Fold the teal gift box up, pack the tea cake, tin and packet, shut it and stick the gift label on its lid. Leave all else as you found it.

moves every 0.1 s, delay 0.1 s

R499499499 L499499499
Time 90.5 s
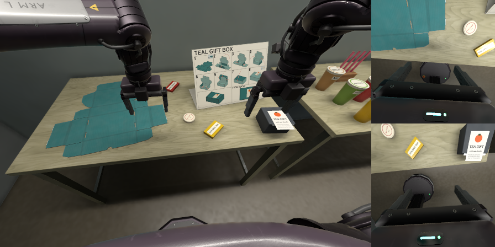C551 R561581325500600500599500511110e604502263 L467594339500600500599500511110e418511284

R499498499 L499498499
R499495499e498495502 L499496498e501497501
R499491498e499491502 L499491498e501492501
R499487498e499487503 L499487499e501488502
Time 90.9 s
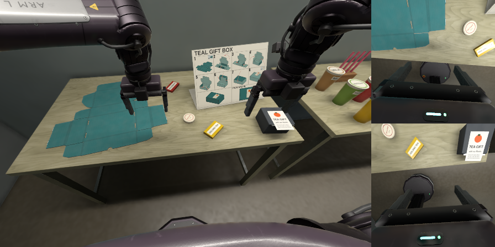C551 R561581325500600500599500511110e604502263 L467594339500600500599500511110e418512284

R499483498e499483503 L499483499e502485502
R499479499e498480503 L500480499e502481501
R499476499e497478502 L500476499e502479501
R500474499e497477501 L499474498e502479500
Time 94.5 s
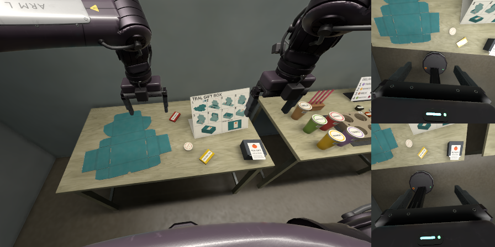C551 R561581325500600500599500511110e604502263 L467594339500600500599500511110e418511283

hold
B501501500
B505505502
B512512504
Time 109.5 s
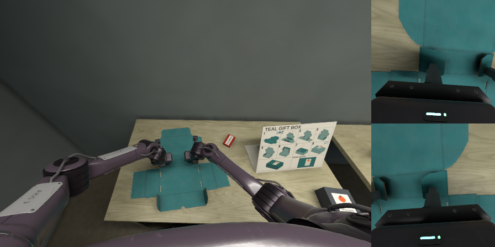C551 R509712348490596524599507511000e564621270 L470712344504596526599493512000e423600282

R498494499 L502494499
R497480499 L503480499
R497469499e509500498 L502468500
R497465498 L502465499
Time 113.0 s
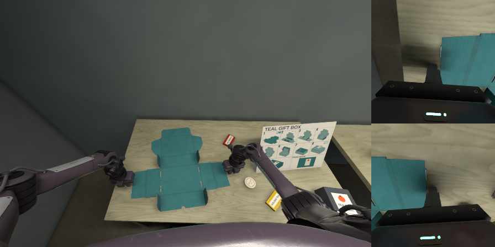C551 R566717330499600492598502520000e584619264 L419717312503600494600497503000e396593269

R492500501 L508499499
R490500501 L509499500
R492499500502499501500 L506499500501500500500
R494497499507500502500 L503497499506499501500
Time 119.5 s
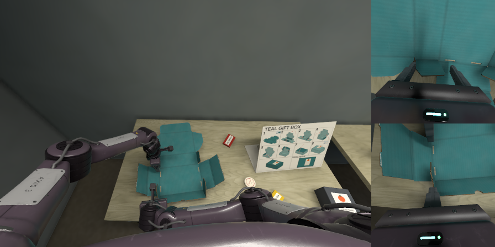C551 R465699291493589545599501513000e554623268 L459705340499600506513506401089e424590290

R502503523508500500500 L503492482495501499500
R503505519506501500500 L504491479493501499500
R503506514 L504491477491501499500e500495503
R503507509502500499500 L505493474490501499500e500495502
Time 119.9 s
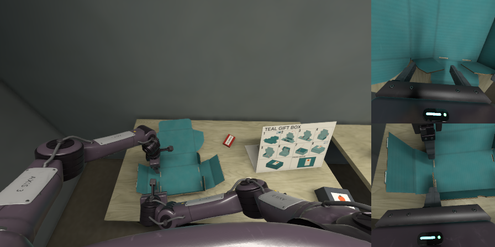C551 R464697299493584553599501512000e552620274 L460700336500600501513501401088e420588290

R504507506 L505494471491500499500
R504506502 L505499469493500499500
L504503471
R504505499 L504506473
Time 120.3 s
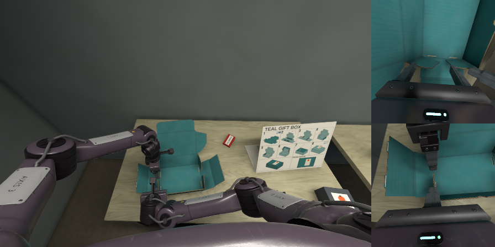C551 R464697301493583555599500513000e551620275 L462696326501600494514494401088e416586289

R504504499 L503509478499501500500
R504504500 L502511485502501501500
L501512491504501501500
L501511494503500500500
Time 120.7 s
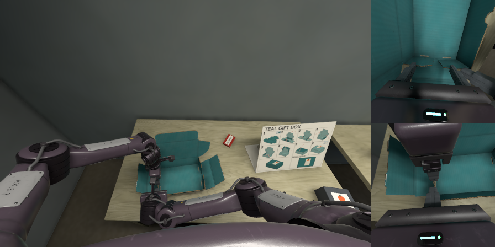C551 R464697301493583555599500513000e552620275 L463698321500600499513499401087e412587287

hold
hold
R518487491498500499500
R533472486496500499500
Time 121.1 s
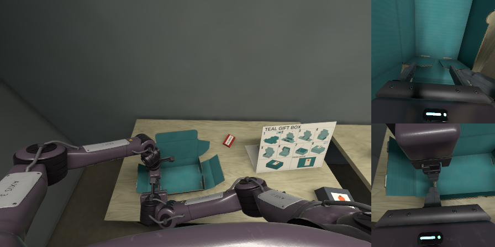C551 R465697300493584554599500513000e552620275 L463698320501600500513500401087e411587286

R544472499496500500500
R551482514497500500540
R554487521497500500540
R552489522496500500540
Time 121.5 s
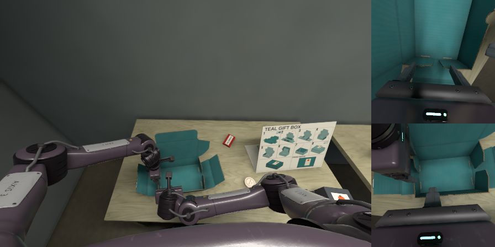C551 R484687302493587550599501513000e571617277 L463698320500600500513500401087e411587286

R551490522497500499540
R550490521497500499539e540494465
R548489522497500500500
R548490522497500500500
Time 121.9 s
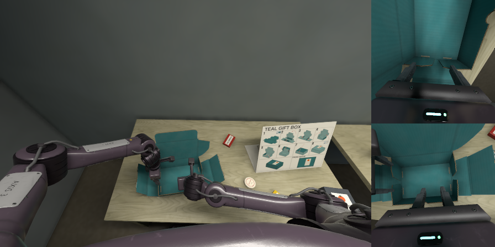C551 R506682312493589544599501513044e593614263 L463698320500600500513500401087e411587286

R547490521497500500500
R546490521497501500500e504502467
R544492521497501499500
R543495520497500499500
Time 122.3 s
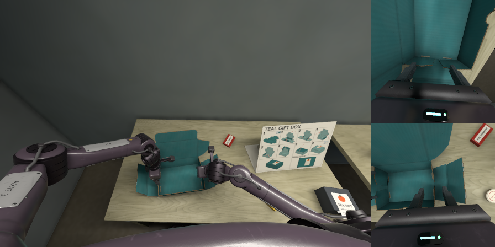C551 R527678321493591540599502513047e600614246 L462698320500600500513500401087e411587286

R542500518497500499500
R540504517497501500500
R537506516497501500500
R534508514496500499500
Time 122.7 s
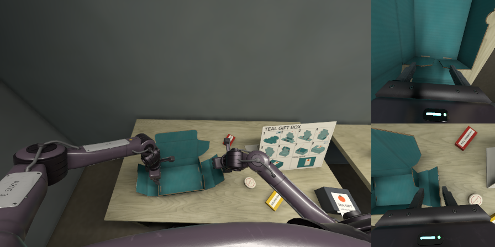C551 R545679329493593535599503513047e599614241 L463698320500600500513500401087e411587286

R530512513496500499500e503497513
R524516511497500500500
R515520507497500500500
R506524502497500500500
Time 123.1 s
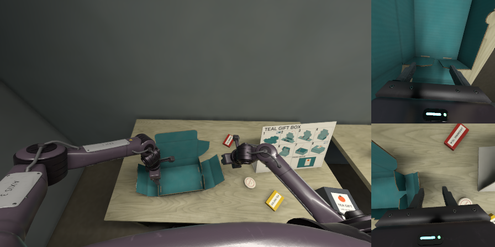C551 R557685334493595530599503513047e600613244 L462698320500600500513500401087e410587286

R499523499497500499500
R496520498497500499500
R497511498
R499503499
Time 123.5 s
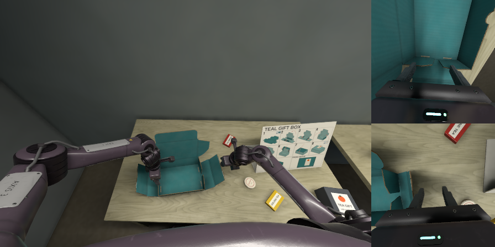C551 R558695334493597525599503513047e598615247 L463698320500600500513500401087e411587286

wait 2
R499499499
hold
R498499499
R497499499
hold
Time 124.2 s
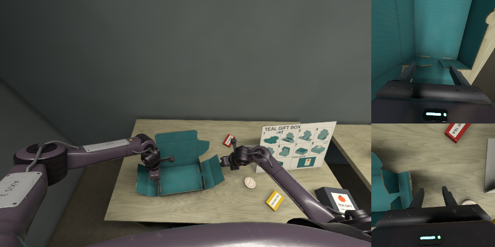C551 R557695334494596526599503512047e597615247 L463698320500600500513500401087e410587286

hold
hold
R483492497 L499511493500500500469
R466485495500499500500
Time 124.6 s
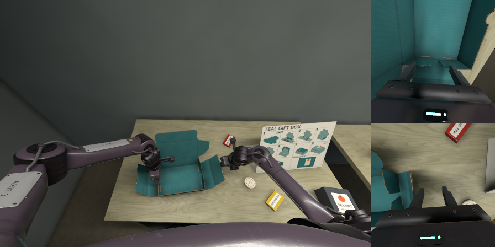C551 R556695334494597525599503512047e597615247 L462698320500600500513500401087e410587286

R461483495 L499513494
R465486495 L499515494
R467489496 L499517494
R468492496 L499515495500500501500
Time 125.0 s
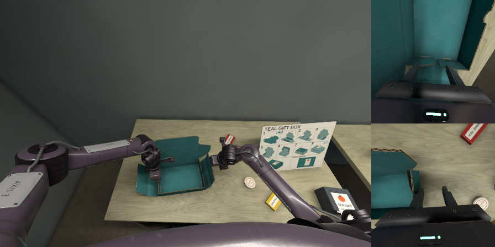C551 R541688332493596526599503513047e591619249 L463699320500600500513500401062e411587286

R467497496500500502500 L499513493
R467502496499500504500
R473507496499500507500
R479511497499500509500
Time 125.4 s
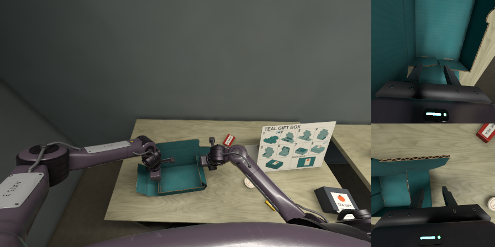C551 R527688331489596525599507513046e584622250 L463699321499600503513503401056e411588286

R484515497499500508500
R487518498499500507500
R491521498
R494521499500500500500
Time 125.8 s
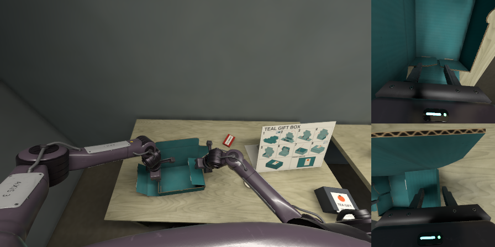C551 R520695330478595524597519513047e583623250 L463699321499600503513503401056e411588286

R494518499504500495500
R493513499507501492500
R495508498505501494500
hold
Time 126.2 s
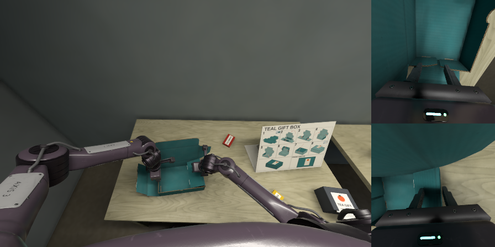C551 R517701330485594530598512513046e583622251 L462699321499600503513503401056e411588286

hold
hold
R499513500506500495497
R499525500511500492491
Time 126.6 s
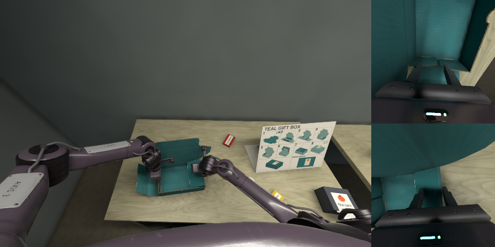C551 R517701330486594532599510513047e584622252 L463699321499600503513503401056e411588286

R501528498511500494500
R502524499509500497500
R500517498505500499500
R500509499501500500486
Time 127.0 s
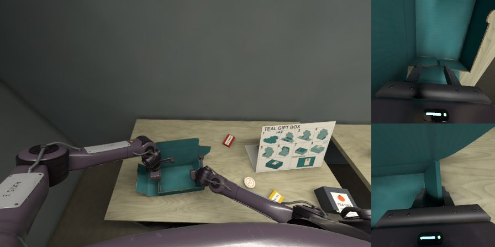C551 R518711330494588546599500513038e585621256 L462699321499600503513503401056e411588286

R503504500
R500503499500499501490
R503501500500500500490
R504500500500500500490e505498502
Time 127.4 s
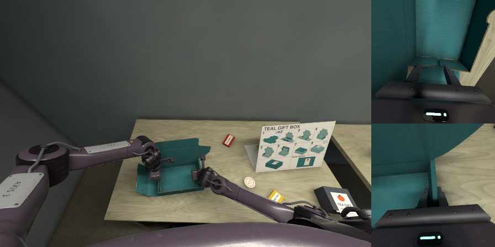C551 R520712331493588547599501513019e585620256 L462699321499600503514503401056e411588286

R504500500500499499491
R502501500
R499505499
R499508499500500499500
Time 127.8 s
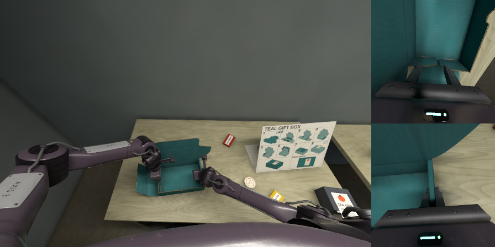C551 R521711331493588547599500513009e587619256 L463699321499600503513503401056e411588286

R499500500500500500500 L499500500500500500500
hold
hold
hold
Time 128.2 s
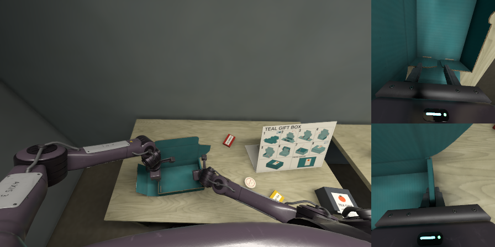C551 R522712330494588547599500513009e587619255 L463699321499600504514504401056e411587285

R500498498
L500504496
L500511493497501499500
R500501499 L500517491495502499500
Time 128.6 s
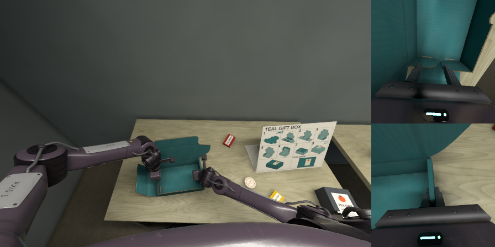C551 R522711330494588547599500513009e588619255 L463699321499600504514504401056e411588285

R500505499 L500517491
R500509498 L500517492
R500511498
R500514498499499500500
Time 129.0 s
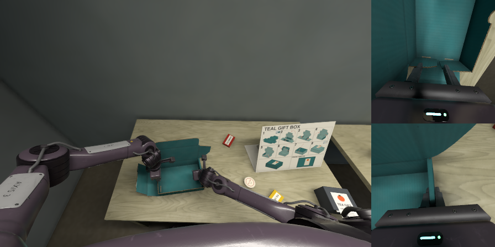C550 R521713331494588548599500513009e586620257 L462700322499600503513503401054e411588287

R500515498
R500515497
hold
hold
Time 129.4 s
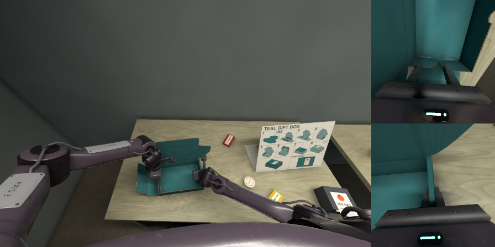C550 R521714332494588547599500513010e585620258 L463700323499600504513504401054e412588288

R501513498
hold
R501513498
R501515498
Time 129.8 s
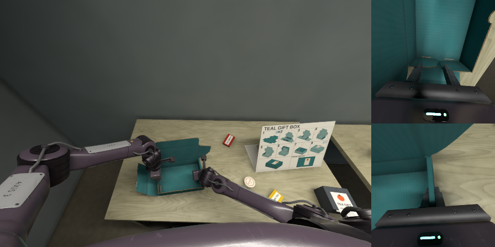C550 R522714332494588547599500513010e585620258 L463699323499600504513504401054e412588288

R501517498
R501518498
R501519498
hold
hold
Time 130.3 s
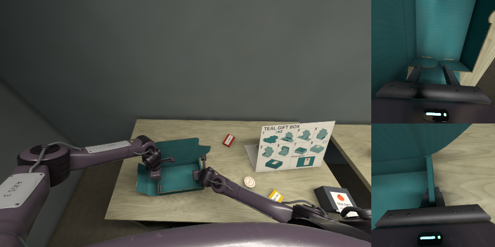C550 R521714332494588546599500513010e585621258 L463700323499600504513504401054e412588288

R501516499500499500504 L498496489495500499500
R501513499 L495477487495497498500
R501510499 L490462493499485497500
R501507499 L482460495502474496491e464482483
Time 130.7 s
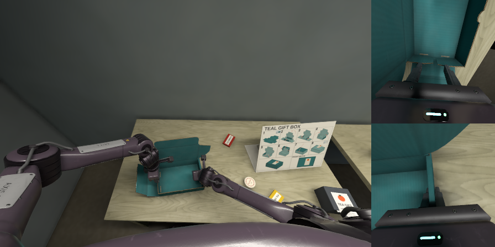C551 R521714330494589544599500513010e585620256 L461692318501600501518501402056e408586285

R501504499503500501500 L471473496504468496500e462486475
R501502500 L462486497504467496500e463491469
R501502499 L458495498504467495500e467492467
L458500498504467495500
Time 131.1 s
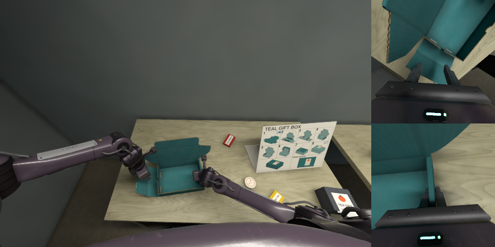C551 R522713330493589545599501513014e587620255 L448682316505600508561503421051e392580274

L461501498504467496500
L463503498504467496500
L468508500505467496500
L474515500505467496500
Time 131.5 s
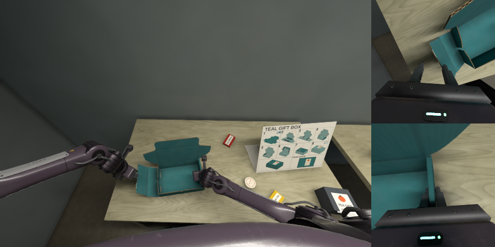C551 R522714330493589546599501513014e587620255 L431683316505598517592502462047e381578260

L486521500504468496500
L497523501504470496500
L502522500503479498500
L503518500502489499500e507510505
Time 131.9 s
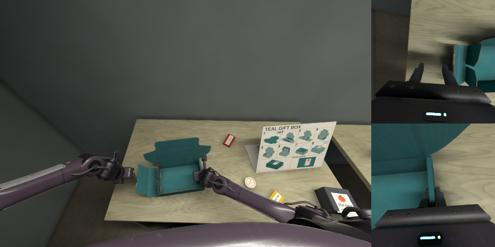C551 R522714330493589546599501513014e587620255 L425693316501597524600497507047e380582254

L503510500
L502503500500499500500
L501500499
hold
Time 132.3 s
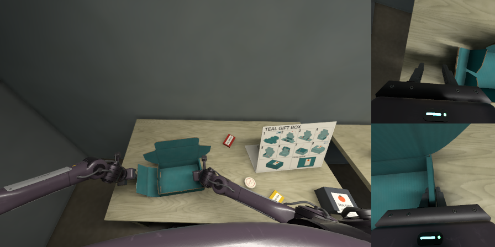C551 R522714330493589546599501513014e587620255 L426696317500597525599496514047e381585255

L504498499
L520491500
L537484502500499500500
L542482504
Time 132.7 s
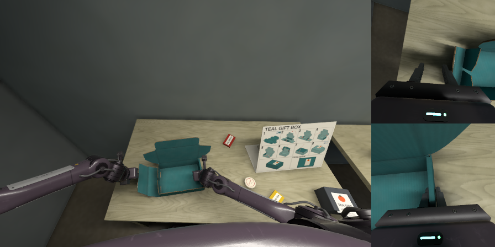C551 R522714330493589546599501513014e587620255 L432694317500597525599496514047e382585256

L539484505e514507519
L534489505e515507519
L531493504e516508517
L531497504501500498500e516509514
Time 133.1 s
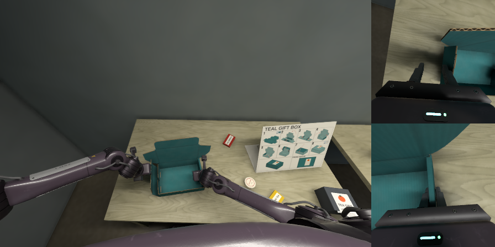C551 R522714330493589546599501513014e587620255 L448688319500597525599496515047e388588263

L530501504501500496500
L525506503501500494500
L520511502501500492500
L515515502501500492500
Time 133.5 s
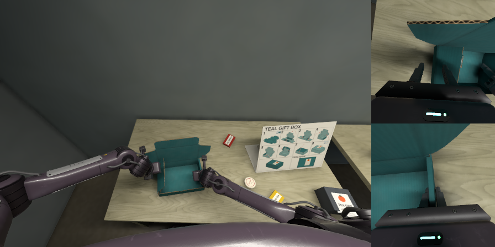C551 R522713330493589546599501513014e587620255 L459689321506596527598489515047e393592267

L513518501501500493500
L510519500501500495500
L507520499501500499500
L508517500503499505500
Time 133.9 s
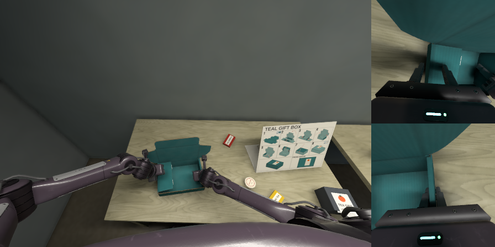C551 R522713330493589546599501513014e587620255 L464697322515595528597481515047e395596266

L509512500505499509500
L506506500504500507500
hold
L499501499500500501500
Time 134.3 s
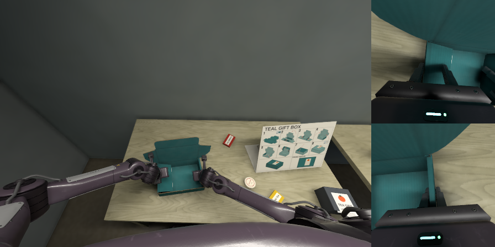C551 R521714330493589546599501513014e586620255 L466701322506594533598489515047e400600267

hold
L499503499501500502497
L499513499504499506500e511504506
L500523499507499510491
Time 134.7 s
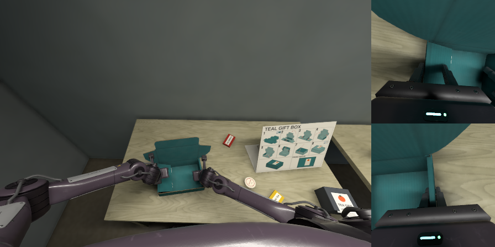C551 R522714330493589546599501513014e587620255 L466702322504594535598490515047e401600267

L499525499509500509500
L498522498508500506500
L499515498505500503500
L499508498502500501486
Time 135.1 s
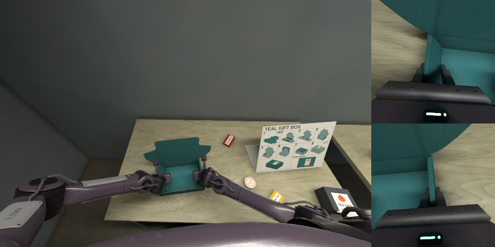C551 R522714330493589546599501513014e586620255 L466712322493589545599500515038e407603270

L497503498
L498502498500500500490
L495501497499500501490
L493500497499500502490
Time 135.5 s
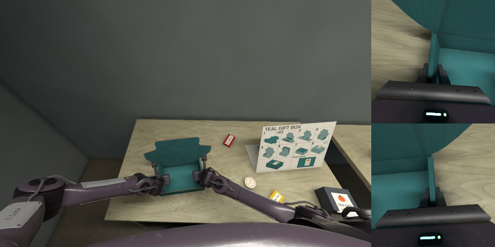C551 R522714330493589546599501513014e587620255 L465712322495588547599498515023e407603269

L493500497499500503490
L495501498499500503490
R502504499 L496505498
L497510499
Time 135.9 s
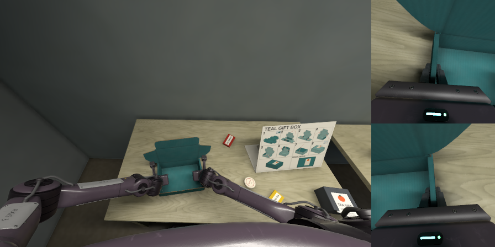C551 R522714330493589546599501513014e586620255 L463712322496588547599497515014e405603269

L497514499499500503500e511505504
L497518499
L497520498
L497523498
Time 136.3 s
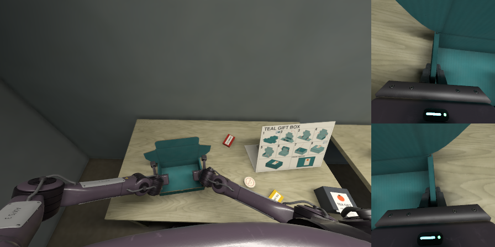C550 R521714331493588546599501513014e586620257 L463712323494588547599498515013e406603271

hold
hold
hold
L497521498
L497520498497500501510
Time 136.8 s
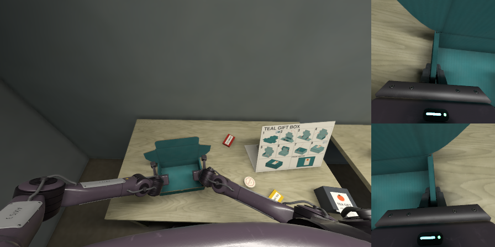C550 R521714331493588546599501513014e586620257 L463713324494587548599499515013e406603271

L498516499497500501505
L500511499
L501506500498501501500
L503499501
L502498502
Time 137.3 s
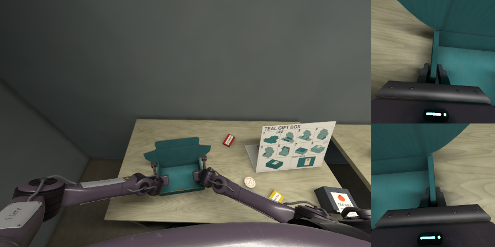C551 R522714330493589546599501513014e587620256 L463713322494589545599499514023e406603270

L502499502501500501496
L500498501
L499497500
L499497500
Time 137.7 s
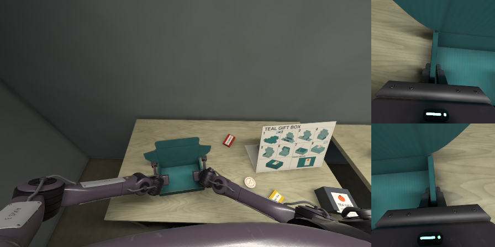C551 R522714330493589546599501513014e587620255 L463713322494589546599500513014e406603269

L499498500
hold
L499499500500499500493
L499500500500499500492
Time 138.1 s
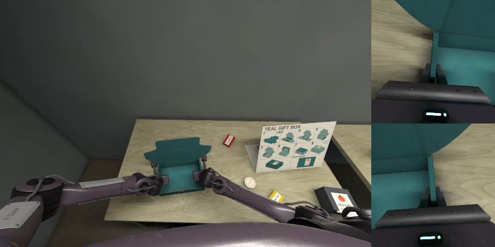C551 R522714330493589546599501513014e587620255 L463712322494589546599500513014e405603269

hold
hold
hold
hold
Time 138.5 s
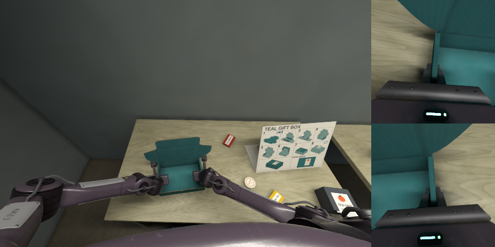C551 R522714330493589546599501513014e587620255 L462712322493589546599500514009e405603269

hold
L501504500
L501508500
L501510499500500500504
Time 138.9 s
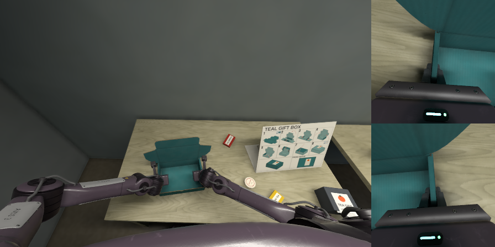C551 R522714330493589546599501513014e587620255 L463713322494589546599500514009e406603269

L501514499e509504503
L500517499
L500519499
L500520499500500500504
